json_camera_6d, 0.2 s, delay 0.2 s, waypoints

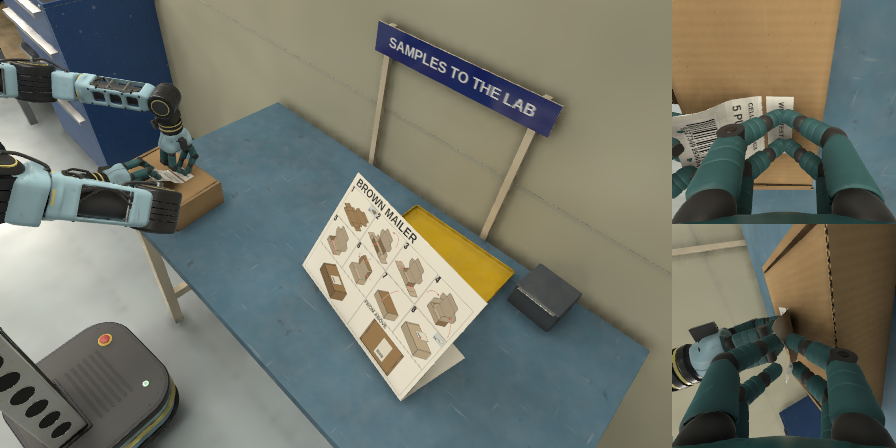R -497 -131 1216, 57 -23 79, -48 69 55, 3, tips 18 -10 129, 19 9 129, -19 16 132, -19 -10 129. L -442 -161 1286, -6 67 74, 64 -54 54, 0, tips 19 4 130, 19 -6 130, -19 -4 130, -19 6 130. Base. Camera 956, 6 -68 -73
{"right": {"position": [-0.497, -0.131, 1.216], "rotation": [0.665, 0.690, -0.285, -0.478, 0.687, 0.548], "gripper": 0.003, "thumb": [0.018, -0.010, 0.129], "index": [0.019, 0.009, 0.129], "middle": [-0.019, 0.016, 0.132], "ring": [-0.019, -0.010, 0.129]}, "left": {"position": [-0.442, -0.161, 1.286], "rotation": [-0.762, -0.508, 0.402, 0.645, -0.537, 0.544], "gripper": 0.000, "thumb": [0.019, 0.004, 0.130], "index": [0.019, -0.006, 0.130], "middle": [-0.019, -0.004, 0.130], "ring": [-0.019, 0.006, 0.130]}, "base": [0.000, 0.000, 0.000]}

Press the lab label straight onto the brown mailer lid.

{"right": {"position": [-0.501, -0.130, 1.213], "rotation": [0.668, 0.690, -0.277, -0.476, 0.684, 0.553], "gripper": 0.004, "thumb": [0.018, -0.011, 0.128], "index": [0.019, 0.009, 0.129], "middle": [-0.019, 0.001, 0.124], "ring": [-0.019, -0.010, 0.129]}, "left": {"position": [-0.443, -0.156, 1.291], "rotation": [-0.769, -0.501, 0.396, 0.636, -0.541, 0.550], "gripper": 0.000, "thumb": [0.019, -0.011, 0.122], "index": [0.019, 0.017, 0.118], "middle": [-0.019, 0.018, 0.117], "ring": [-0.019, -0.015, 0.118]}, "base": [0.000, 0.000, 0.000]}
